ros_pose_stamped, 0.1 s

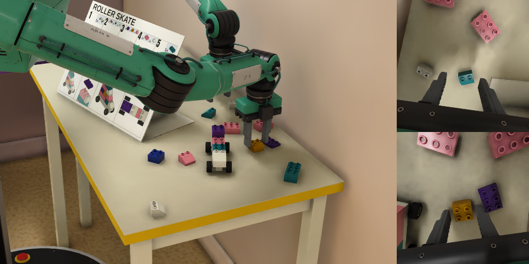R 619 146 29, 1 1 -100, 85 52 1, 42. L 507 317 73, -1 1 -100, -72 -70 0, 54. Base. Camera 585 -1294 799, -7 88 -47, 100 10 3
right_pose: {position: {x: 0.6192, y: 0.1458, z: 0.0289}, orientation: {x: 0.488, y: 0.873, z: 0.005, w: 0.003}}
right_gripper: {position: 0.0424}
left_pose: {position: {x: 0.5069, y: 0.3170, z: 0.0730}, orientation: {x: -0.921, y: 0.390, z: 0.006, w: 0.000}}
left_gripper: {position: 0.0541}
base: {forward: 0.0000, left: 0.0000, turn_left: 0.000}

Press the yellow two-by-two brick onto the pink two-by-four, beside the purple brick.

right_pose: {position: {x: 0.6193, y: 0.1469, z: 0.0187}, orientation: {x: 0.487, y: 0.873, z: 0.005, w: 0.004}}
left_pose: {position: {x: 0.5068, y: 0.3170, z: 0.0730}, orientation: {x: -0.921, y: 0.390, z: 0.006, w: 0.000}}
base: {forward: -0.0001, left: 0.0000, turn_left: 0.000}
